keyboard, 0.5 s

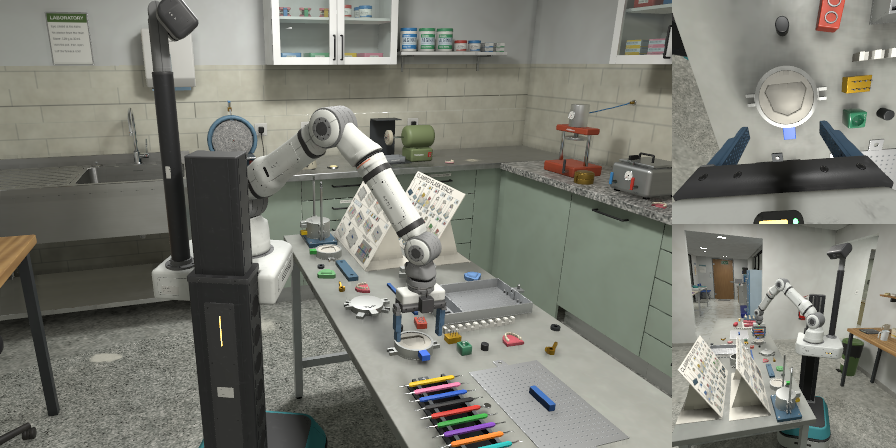R 203 643 1137, -1 100 0, 96 1 27, 100. Base. Camera 713, 0 30 95, 100 0 0

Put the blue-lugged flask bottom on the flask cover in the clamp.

> d6 f10 s8 x40
